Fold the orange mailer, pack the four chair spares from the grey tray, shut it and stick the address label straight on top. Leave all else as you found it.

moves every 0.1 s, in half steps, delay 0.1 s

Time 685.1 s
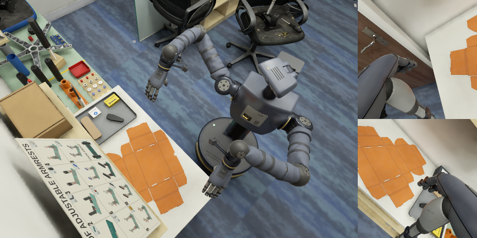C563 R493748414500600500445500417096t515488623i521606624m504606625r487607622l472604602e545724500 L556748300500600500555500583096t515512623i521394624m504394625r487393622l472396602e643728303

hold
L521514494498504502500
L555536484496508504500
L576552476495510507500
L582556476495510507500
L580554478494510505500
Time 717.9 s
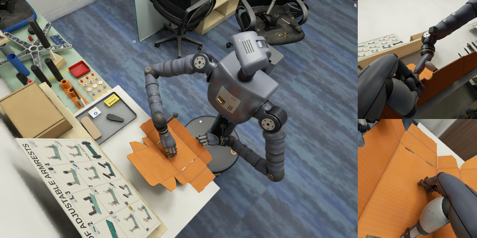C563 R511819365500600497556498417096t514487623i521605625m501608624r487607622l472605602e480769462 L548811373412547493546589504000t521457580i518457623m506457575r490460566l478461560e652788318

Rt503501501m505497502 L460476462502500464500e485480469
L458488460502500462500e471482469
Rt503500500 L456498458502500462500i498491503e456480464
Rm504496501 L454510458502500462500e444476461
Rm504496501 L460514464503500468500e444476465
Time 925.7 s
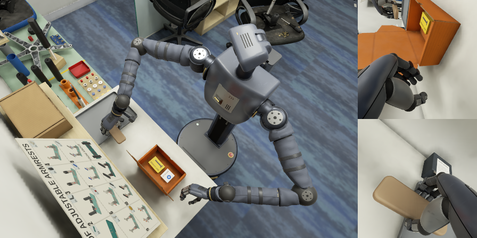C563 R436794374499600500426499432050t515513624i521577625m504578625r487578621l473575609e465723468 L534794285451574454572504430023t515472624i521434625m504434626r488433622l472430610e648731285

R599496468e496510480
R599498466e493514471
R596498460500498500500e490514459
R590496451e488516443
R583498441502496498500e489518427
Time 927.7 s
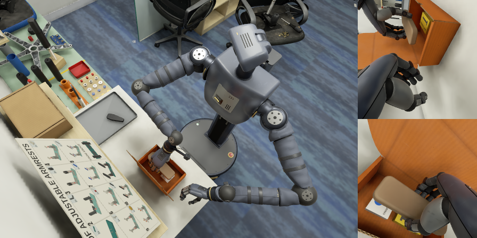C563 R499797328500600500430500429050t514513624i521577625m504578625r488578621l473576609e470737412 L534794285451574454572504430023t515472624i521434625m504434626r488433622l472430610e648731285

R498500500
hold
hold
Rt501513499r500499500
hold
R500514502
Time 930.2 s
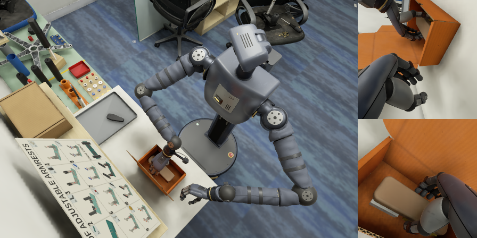C563 R499813328500600500430500429061t515508625i521585625m504585625r488586622l472588609e473745412 L534794285451574454572504430023t515472624i521434625m504434626r488433622l472430610e648731285

R495434509
R484414522500498500500t500502500i500499500m500499500r500497500l500497500e472450523
R470424539500496500500t500507500i500497500m500498500
R453448555500494500500t500501500i500499500m500499500
R438474567502490500500t500505500i500496500m500498500
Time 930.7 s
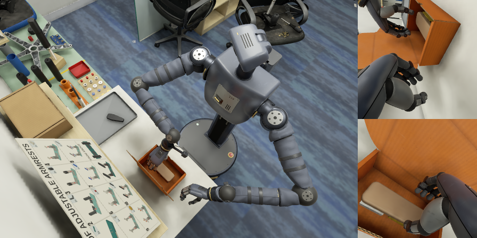C563 R494796334500600499432499427056t515512625i521583625m504584625r488583622l473585609e465735422 L534794285451574454572504430023t515472624i521434625m504434626r488433622l472430610e648731285

R431492573502486500500t500499500i500499500e475470607
R425498576500484500500e483470614
R425502578500484500500e493472613
R425504578500484498500e503472610
R423502576500484498500e510470603
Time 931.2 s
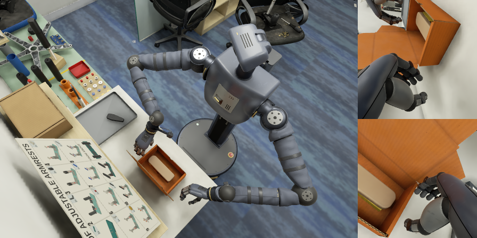C563 R475794355500600500442500418055t515512625i521582625m504582625r488583622l473585609e462727453 L534794285451574454571504430023t515472624i521434625m504434626r488433622l472430610e648731285

R423502576500484500500e516470597
R425502578500484500500e521472588
R425502578500484500500
R423502576500484500500
R423504576500484500500
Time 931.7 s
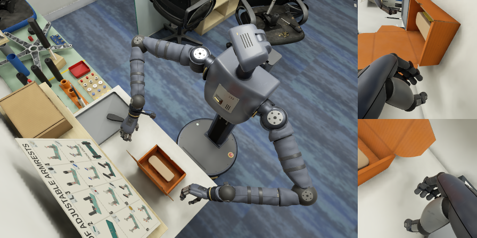C563 R453795376500600500455500410055t515512625i521582625m504582625r488583622l473585609e468720476 L534793285451574454572504430023t515472624i521434625m504434626r488433622l472430610e648731285

R423502576500484502500
R425502578500482502500
R429508575502484500500
R433518569502488500500
R440532560500490500500
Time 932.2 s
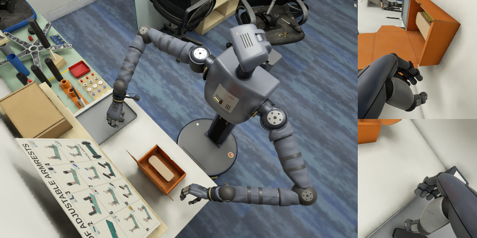C563 R433796397500600500469500405055t515512625i521582625m504582625r488583622l473585609e473718485 L534793285451574454572504430023t515472624i521434625m504434626r488433622l472430610e648731285

R447544554
R462540540
R482520518
hold
hold
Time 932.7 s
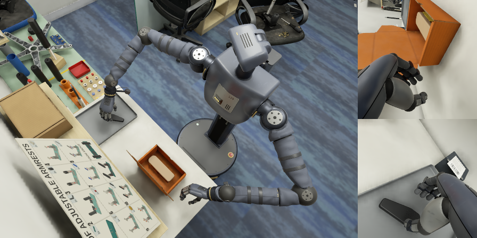C563 R422805407500600500472500404055t515512625i521582625m504582625r488583622l473585609e473720485 L534793285451574454572504430023t515472624i521434625m504434626r488433622l472430610e648731285

hold
hold
R501530508500498500500
R499560514500494500500e490514481
R499564510e492518481
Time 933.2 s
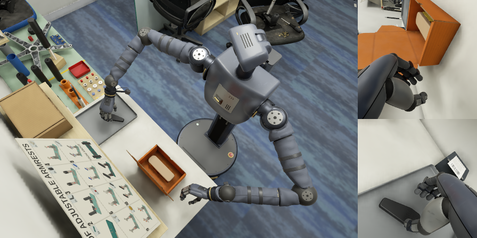C563 R423809408500600500473500404055t515512625i521582625m504582625r488583622l473585609e472722483 L534793285451574454572504430023t515472624i521434625m504434626r488433622l472430610e648731285

R498550504e494522484
R502532504e497514490
hold
hold
Rt500504500i500496500m500496500r500496500l500496500
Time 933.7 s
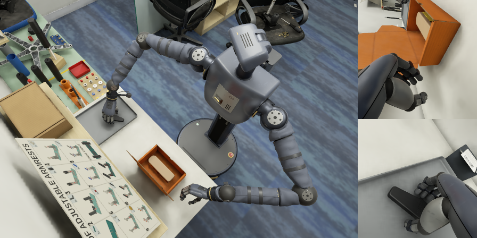C563 R423818410500600500474500403055t515512625i521582625m504582625r488583622l473585609e471725480 L534793285451574454572504430023t515472624i521434625m504434626r488433622l472430610e648731285

Ri500495500m500495500r500495500l500495500
Rt500505500i500495500m500495500r500495500l500495500
Rt500504500i500495500m500495500r500495500l500495500
Rt500504500i500495500m500495500r500495500l500495500
Rt500504500i500495500m500495500r500495500l500495500
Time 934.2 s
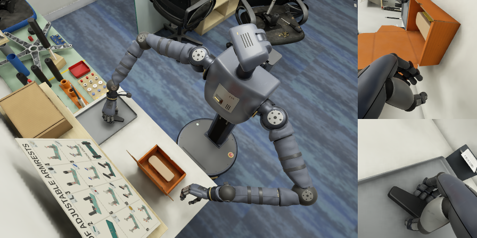C563 R423818410500600500474500403045t515516625i521575625m504576625r488576622l473578609e471725480 L534793285451574454572504430023t515472624i521434625m504434626r488433622l472430610e648731285

Rt500505500i500495500m500495500r500495500l500495500
Rt500505500i500495500m500495500r500495500l500495500
Rt500505500i500495500m500495500r500495500l500495500
Rt500501500i500495500m500500499r500495500l500495500
Rt500505499i500499499m500499499r500495500l500495500
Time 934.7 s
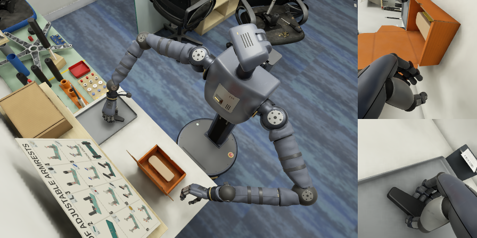C563 R423818410500600500474500403036t515518625i521568626m504570626r488568622l473570609e471725480 L534793285451574454572504430023t515472624i521434625m504434626r488433622l472430610e648731285

Rt500510498i500498499m500498499r500499500
R500502500t500515497i500496498m500497499r500498499
Ri500494499
Rm500496499
Rr500498500
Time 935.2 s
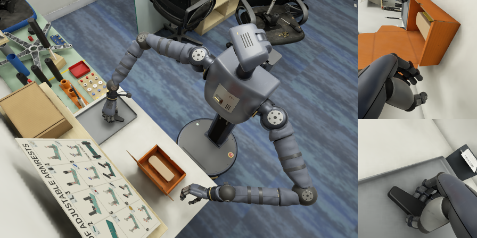C563 R423818410500600500474500403034t516520624i521568625m504569625r487567622l473566609e471725480 L534793285451574454572504430023t515472624i521434625m504434626r488433622l472430610e648731285

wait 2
R502468496
R507434491
R515418484
R526422475
R536434460500504500500
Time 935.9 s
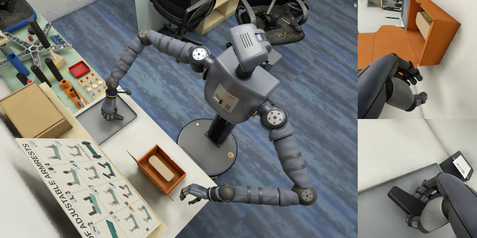C563 R425804407500600500474500403034t516520624i521568625m504570625r487568622l473566609e473719486 L534793285451574454572504430023t515472624i521434625m504434626r488433622l472430610e648731285

R547452447500508500500
R556472438500510500500t499512498r501497499
R563486431500514498500
R567494427500516498500
R569496427500516500500e478502462
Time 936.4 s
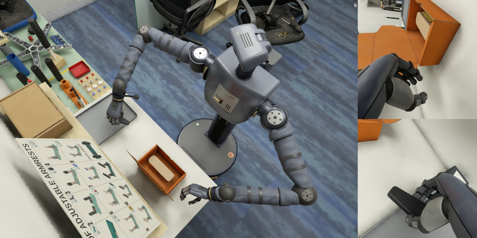C563 R440795391500600500466500406034t516520624i521568625m504569625r488567622l473566609e471718483 L534793285451574454572504430023t515472624i521434625m504434626r488433622l472430610e648731285

R569498427500516500500
R567496427500516500500
R567498427500516500500
R567496427498516500500
R569496427498516500500e478520420
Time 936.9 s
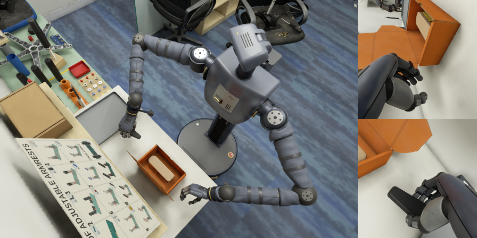C563 R459794371500600500452500412034t516520624i521568625m504569625r488567622l473566609e465722467 L534793285451574454572504430023t515472624i521434625m504434626r488433622l472430610e648731285

R569496429500516498500e481520411
R567496427500516500500e485520407
R567498427500516500500e492524398
R569498427500516500500e498522396
R569498429500514500500
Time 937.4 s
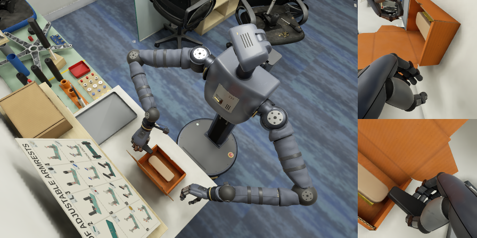C563 R477794350500600500439500421034t516520624i521568625m504569625r488567622l473566609e461728440 L534794285451574454572504430023t515472624i521434625m504434626r488433622l472430610e648731285

R567500429500514500500
R563506431500514500500
R560516438500510500500e527522409
R553524446e529520425
R533516471500502500500
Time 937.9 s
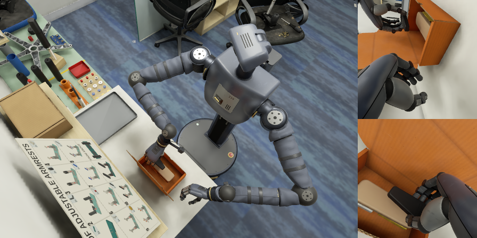C563 R495796332500600500431500428034t516520624i521568625m504569625r488567622l473566609e468735414 L534793285451574454572504430023t515472624i521434625m504434626r488433622l472430610e648731285

R511506493
hold
Rt498512498
hold
hold
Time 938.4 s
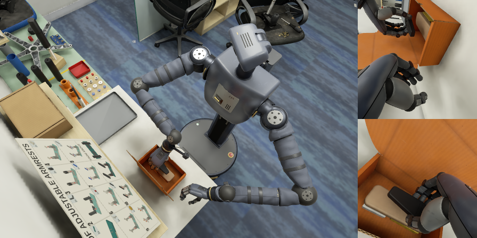C563 R498797330500600500430500429034t515520624i521568625m504569625r488567622l473566609e469736413 L534793285451574454572504430023t515472624i521434625m504434626r488433622l472430610e648731285

R500522500
R498544500
R498550500
R500540500t499509498i500496499m500497499r500498499
R502522500t500503500i500499500m500499500r500499500
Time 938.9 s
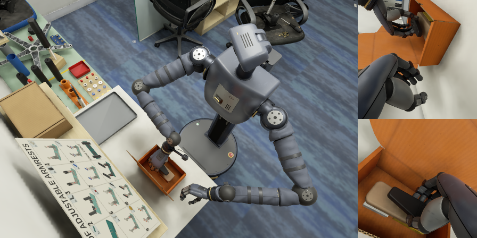C563 R498806329500600500430500428034t515519624i521568625m504569625r488567622l473566609e470741413 L534794285451574454572504430023t515472624i521434625m504434626r488433622l472430610e648731285

R502506500t500499500i500501500m500501500r500501500l500501500
Rt500498500i500502500m500502500r500502500l500503500
Rt500497500i500504500m500504500r500504500l500504500
Rt500496500i500505500m500505500r500505500l500505500
Rt500496500i500509500m500507500r500510500l500512500
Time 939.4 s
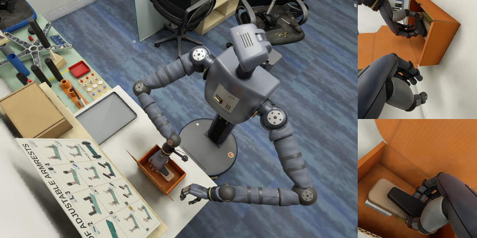C563 R498808329500600500430500428041t515516625i521571625m504573625r488571622l473569609e471741413 L534793285451574454572504430023t515472624i521434625m504434626r488433622l472430610e648731285

Rt500498500i500508500l500511500
Ri500505500l500509500
Rt500501500m500502500
hold
hold
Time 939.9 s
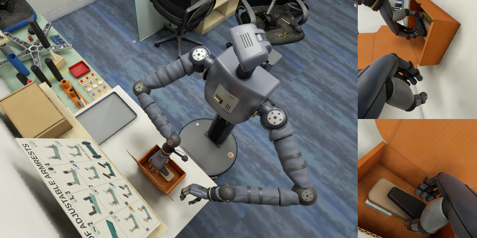C563 R498808329500600500430500428050t515514625i521580625m504580625r488580622l473582609e471741413 L534794285451574454572504430023t515472624i521434625m504434626r488433622l472430610e648731285

hold
R500494500e498488498 L500494500
R500482500e498476498 L500482500e500484500
R500468500e498466500 L500468500e500468500
R500460502e500460500 L500460502e500460500
R500462502e500460500 L500462502e500462500
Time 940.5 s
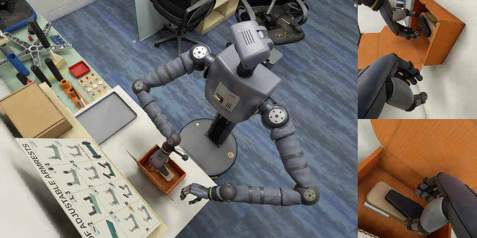C563 R498801329500600500430500428050t515514625i521580625m504580625r488580622l473582609e470734413 L534787285451574454572504430023t515472624i521434625m504434626r488433622l472430610e648725285

R500474500e500472500 L500474500e500472500
hold
R500498500
hold
hold
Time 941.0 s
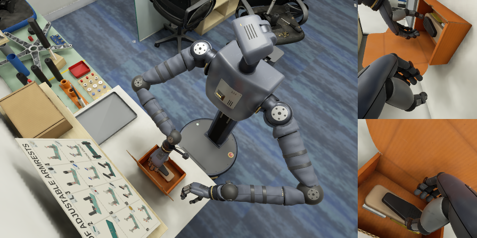C563 R498798329500600500430500428050t515514625i521580625m504580625r488580622l473582609e470731413 L534784285451574454572504430023t515472624i521434625m504434626r488433622l472430610e648721285

hold
R502458496498500502500t500501500i500499500m500499500r500499500l500499500
R503414492496500502500t500503500i500496500m500496500r500497500l500497500
R503398490494500505500t500505500i500498500m500499500l500496500e489452491
R505402489495500507500t500503500i500497500m500497500r500497500l500498500e491448487
